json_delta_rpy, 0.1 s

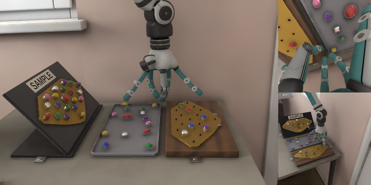R 598 295 797, 0 0 -100, -14 99 0, 23, tips 0 -20 146, 111 -36 131, 12 16 146, -11 16 147, -111 -36 131. Base. Camera 598 -587 1100, -8 95 -31, 100 6 -5

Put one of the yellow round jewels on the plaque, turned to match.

{"arm": {"position": {"x": -6.4, "y": 6.7, "z": -3.3}}}
